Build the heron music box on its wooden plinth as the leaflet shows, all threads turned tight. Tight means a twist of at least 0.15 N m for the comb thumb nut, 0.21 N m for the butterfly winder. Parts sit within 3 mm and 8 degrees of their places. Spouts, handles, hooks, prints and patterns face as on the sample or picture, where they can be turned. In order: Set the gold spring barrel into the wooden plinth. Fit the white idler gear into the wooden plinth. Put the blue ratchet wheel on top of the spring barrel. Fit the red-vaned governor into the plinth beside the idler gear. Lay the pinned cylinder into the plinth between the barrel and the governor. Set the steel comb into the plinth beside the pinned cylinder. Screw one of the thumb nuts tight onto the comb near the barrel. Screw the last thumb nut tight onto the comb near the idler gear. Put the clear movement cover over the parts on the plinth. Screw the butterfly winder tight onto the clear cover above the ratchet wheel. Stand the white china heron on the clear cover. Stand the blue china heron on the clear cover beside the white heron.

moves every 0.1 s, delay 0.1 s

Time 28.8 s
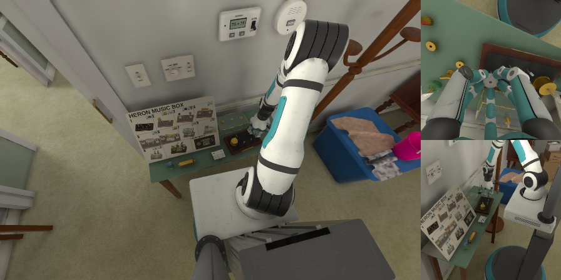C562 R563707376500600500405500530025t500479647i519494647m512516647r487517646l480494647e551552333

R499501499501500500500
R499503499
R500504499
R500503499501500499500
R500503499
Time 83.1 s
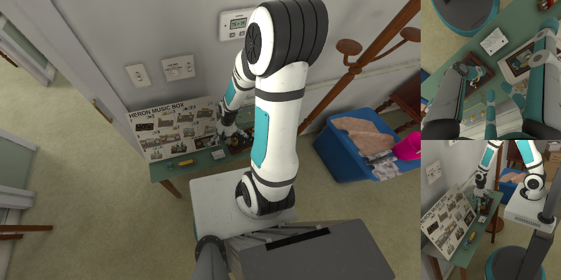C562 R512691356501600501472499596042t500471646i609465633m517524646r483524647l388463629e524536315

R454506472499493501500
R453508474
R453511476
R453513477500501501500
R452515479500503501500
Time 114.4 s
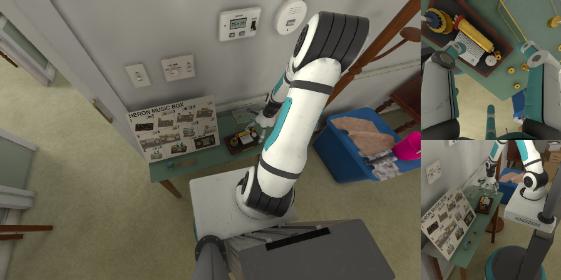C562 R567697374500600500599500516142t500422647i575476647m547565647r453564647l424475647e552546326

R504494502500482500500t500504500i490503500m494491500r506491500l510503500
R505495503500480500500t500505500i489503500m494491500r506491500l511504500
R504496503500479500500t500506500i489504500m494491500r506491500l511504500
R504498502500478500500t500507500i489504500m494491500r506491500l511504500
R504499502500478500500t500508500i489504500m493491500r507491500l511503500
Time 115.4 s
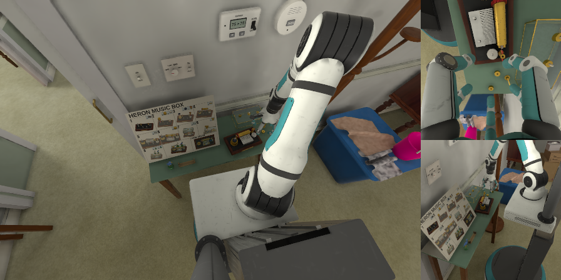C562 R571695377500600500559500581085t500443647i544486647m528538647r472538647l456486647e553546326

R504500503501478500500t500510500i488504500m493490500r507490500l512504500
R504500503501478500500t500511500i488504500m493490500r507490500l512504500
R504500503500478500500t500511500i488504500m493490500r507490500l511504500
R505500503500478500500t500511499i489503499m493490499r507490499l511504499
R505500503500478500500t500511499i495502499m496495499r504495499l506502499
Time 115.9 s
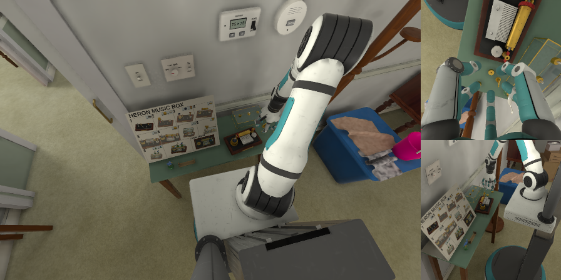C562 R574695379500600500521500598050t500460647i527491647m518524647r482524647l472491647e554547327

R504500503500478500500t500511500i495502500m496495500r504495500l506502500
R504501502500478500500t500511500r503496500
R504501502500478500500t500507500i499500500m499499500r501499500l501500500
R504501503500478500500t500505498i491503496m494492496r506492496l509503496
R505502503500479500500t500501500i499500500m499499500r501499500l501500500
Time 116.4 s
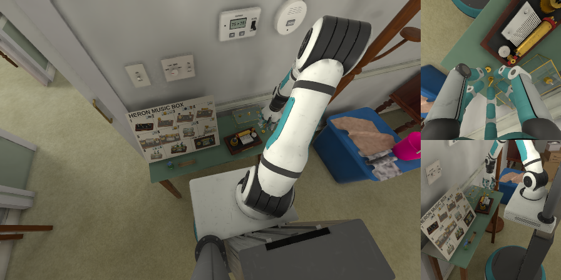C562 R576696381500600500480500598030t500475647i521493646m513518647r487518647l479494647e556549328

R505502503501479500500t500504500
R504503503501478500500t500506498i495501497m496495497r504495497l506502497
R504504502500478499500t500500501i501499500m501501500r499501500l498499500
R504505502500478499500t500499500i499500500m500500499r499500500l500499500
R504507503500478500500t500499501i504499502m503504502r497504502l495498502
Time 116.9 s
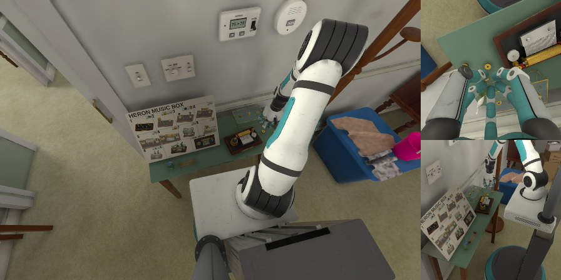C562 R578698383500600500442500582021t500479646i517494645m510514645r490514645l483495645e557551330

R504509503500478500500
R504511503500478500500l498500501
R504514503500479500500i501500501
R504518502501480500500
R503520502501485500500
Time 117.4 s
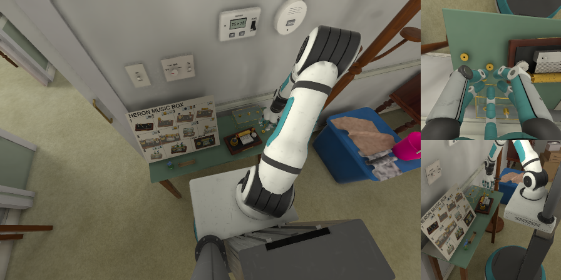C562 R581705385500600500414500552026t500479646i520494646m512517647r488517646l480493647e559556334

R501521500500490500500
R501518500500495500500
R501514500501498500500
R500509499
R500506498
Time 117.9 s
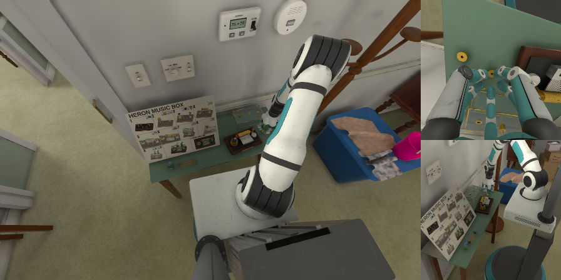C562 R581715386500600500408500540026t500479646i520494647m512517647r488517646l480494647e562563339

R500504499
R500502500
hold
hold
hold
R499505498
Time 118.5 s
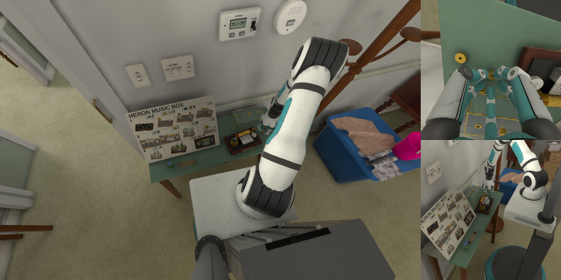C562 R581716386500600500408500540026t500479646i520494647m512517647r488517646l480494647e562565340

R498511498
R498512498
R499510499
R499507499
R500504499
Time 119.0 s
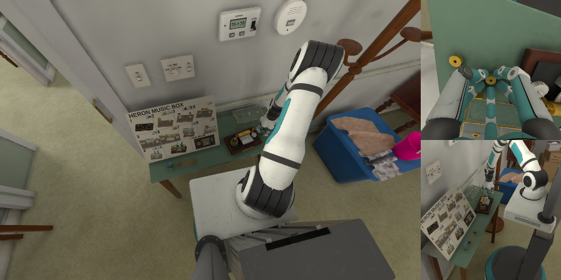C562 R581721386500600500408500540026t500479646i520494647m512517647r488517646l480494647e563568342

hold
R500499499
Rt500501500i498501500m499499500r501499500l502500500
Rt500504500i495501500m497496500r503496500l505501500
hold
Rt500501500i498500499m499499499r500499499l501501499
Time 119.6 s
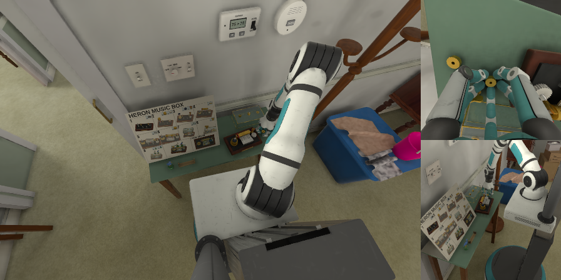C562 R581723386500600500408500540024t500480646i519494647m511516647r488516647l481494647e563569342

Rt500503498i494502497m497496497r503496497l505502497
Rt500506497i490504495m494492495r506492495l510503495
Rt500508496i488504493m493490494r507490494l512504494
hold
Rt500506497m494492495r506492495
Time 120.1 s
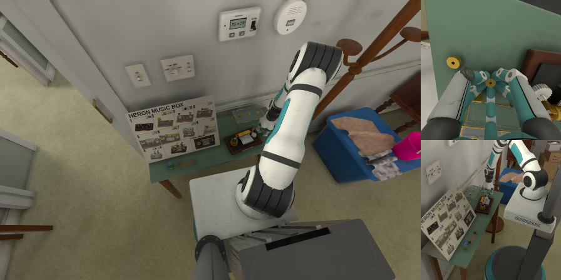C562 R581723386500600500408500540016t500483645i515495646m509513645r491513645l484494646e563569342

Ri489503494
hold
R500498499l511505494
R500491499
R499483499500498500500
R495472496500494500500
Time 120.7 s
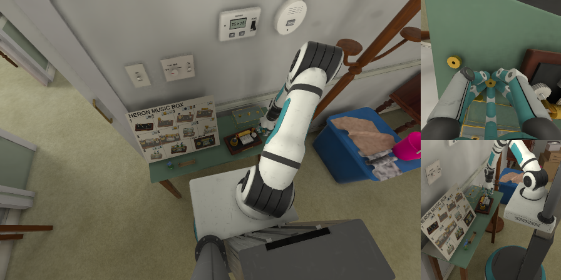C563 R581721386500600500408500540016t500483645i515495646m509513645r491513645l484495646e563568342

R490465492500488500500
R483465487500478500500
R478472484500470500500
R476481482500467500500
R475488481499466500500i489502495r505491495
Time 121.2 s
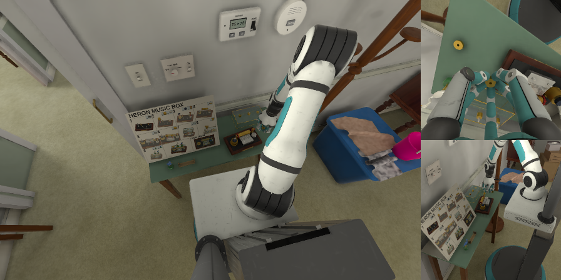C562 R574705381500600501400500509016t500483645i515495646m509513645r491513645l484495646e557554333

R475492481499466500500
R475495482500466500500
R475497482500466500500
R475498481500466500500
R476499482500466501500
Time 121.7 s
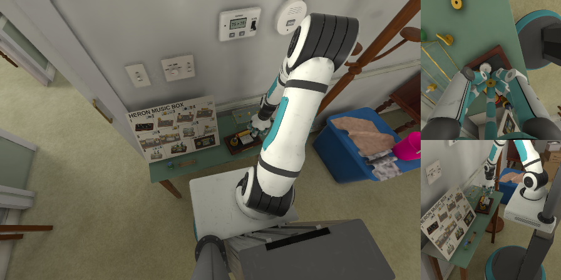C562 R561702371500600500415500448016t500483645i515495646m509513645r491513645l484495646e549547328

R476500482500467501500
R478501484500470500500
R481502485500474500500
R487506489500482501500
R493508494500490501500
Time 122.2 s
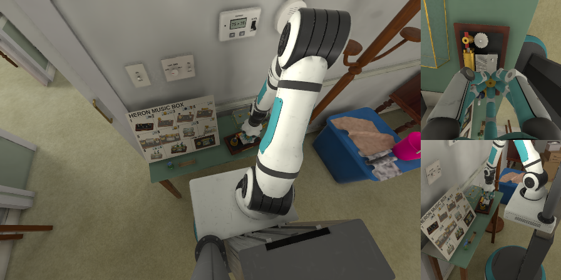C562 R549702363500600500454500411016t500483645i515495646m509513645r491513645l484495646e543544327

R498507497500496500500
R500505499500499500500
hold
hold
hold
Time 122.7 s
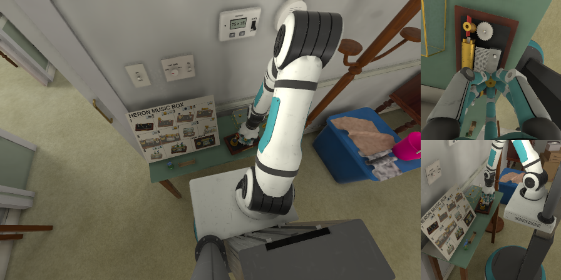C562 R546706361500600500467500406016t500483645i515495646m509513645r491513645l484495646e542546329

R500501499
R500503499
R500504499
R500504499
R500504499
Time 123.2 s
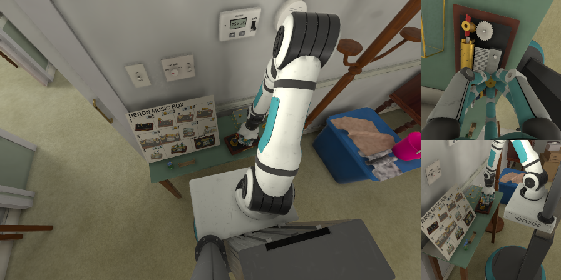C562 R546707361500600500466500406016t500483645i515495646m509513645r491513645l484495646e542547330

R500504499i488502493m495492495
R500504499
R500504499
R501503499
R501503500
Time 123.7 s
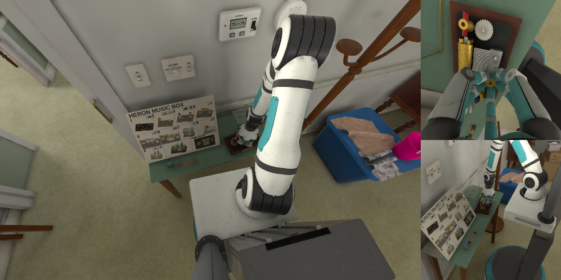C562 R546710361500600500466500406016t500483645i515494646m509512645r491513645l484495646e542549332

hold
hold
Rt500505498i490503495m495493496r504491495l510504494
R501499500500503500500t500504499i492502496m496495497r503492496l509503495
R501499500500522500500t500503499i493502497m497496498r502493497l508503496
R501499500500542500500t500502499i494501497m497497498r502495497l507503496
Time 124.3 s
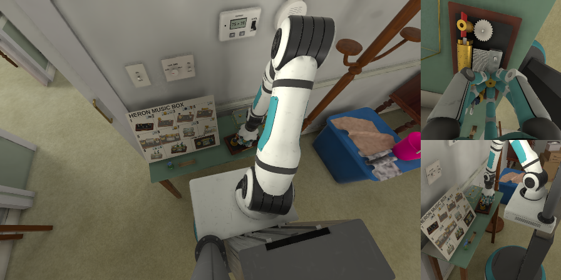C562 R546710361500600500461500408016t500483646i515495646m509513646r490513646l484495646e543550333

R501500500500551500500l506502497
R501500500500553500500i495501497m498497498r502495497
R501499500500553500500t500501499r502495498
R501499500500553500500l505501497
R501500500500553500500
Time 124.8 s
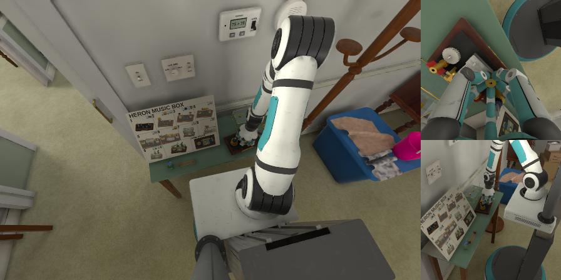C562 R546710361500600500402500478018t500483646i516495646m510513646r490514646l484495646e543550333

R501500499500553500500m497497498
R501499499500554500500i495501498
R501499499500554500500r502496498l505501498
R501499499500553500500
R501499499500553500500t500501500
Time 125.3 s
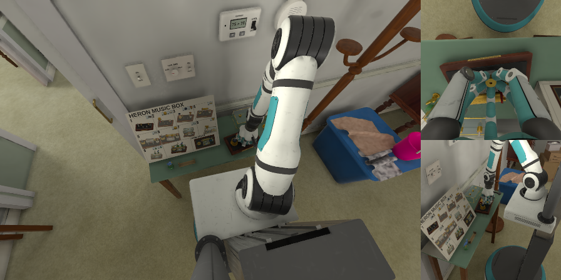C562 R546710361500600500429500571018t500483645i516494646m510513646r490514646l484495646e543550333

R501500499500553500500
R501500499500553500500
R501499499500553500500r501496498l504501498
R501499499500553500500
R501500499500553500500m496498498
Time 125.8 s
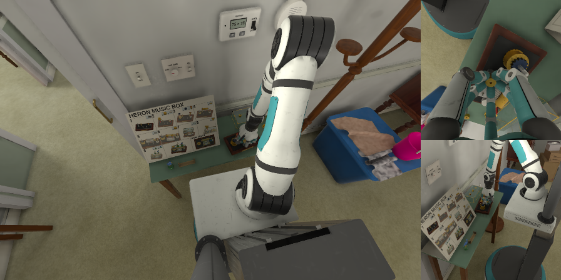C562 R546710361500600500510500599018t500482646i516494646m510513646r490513646l484495646e543550333

R501500499500553500500
R501499499500553500500
R501499499500553500500
R501499499500553500500
R500499499500554500500
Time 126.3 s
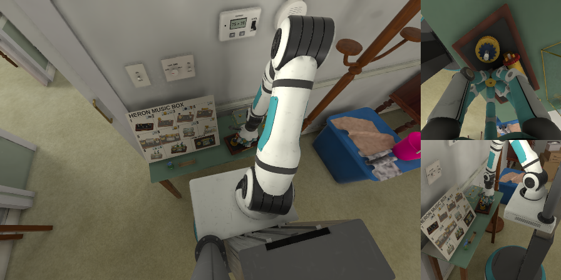C562 R546710361500600500593500537017t500482646i516494646m509513646r490513646l484494646e542550333

R500499499500554500500
R501499499501553500500m498498499
R501499499501553500500
R500499500500553500500
R500500500500553500500
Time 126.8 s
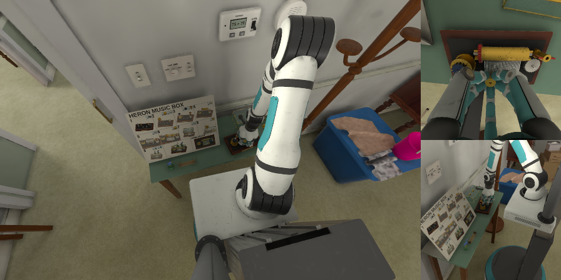C562 R546710361500600500581500441018t500482646i516494646m509513646r490513646l484494646e543550333

R501499500500553500500
R501499500500553500500r502496498
R501499500500539500500t500502499
R500499500500518500500
Rm498497498
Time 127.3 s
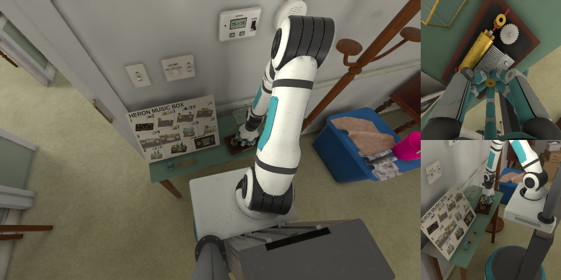C562 R546710361500600500510500401018t500482646i515494646m509513646r489514646l484495646e543550333

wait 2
Rt500501500i498501499m499499499r501498499l502500499
R500497499t500499500i501500500m500500501r500501500l499500500
R500496499m500501500
Rt500499500m500501500r499500500l499500500
R500498499500486500500t500499500i501499500m500501499r499500500
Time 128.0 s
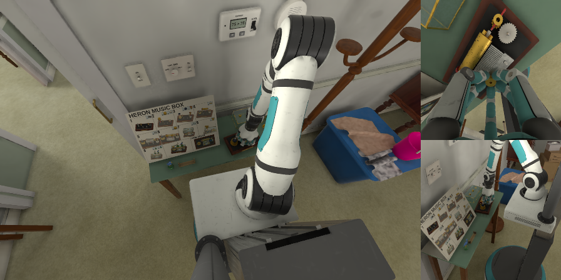C562 R546710361500600500509500400020t500482646i517494647m510514647r489515646l483494646e542549332

R500499499500465500500t500498500m501501500r499501500l498499500
R500499499500451500500i502499500
R501499499500447500500i501500500m501501500
R501499499500447500500i502499500m501501500r499501500
R501500499500447501500t500499500i502500500m502502500r499501500l499500500
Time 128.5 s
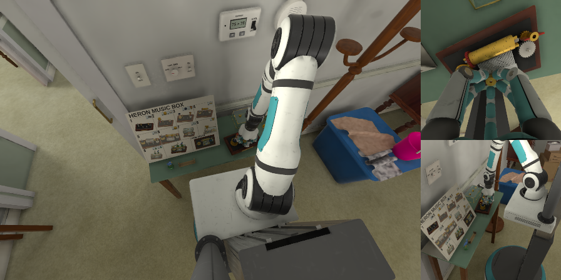C562 R546709361500600500567500426023t500480646i518494647m511516646r488516646l481494646e542549332

R500500499500447501500r499501500
R500499499500447500500r500501500
R500499499501447500500
R500499500500447500500
R501499499500447500500
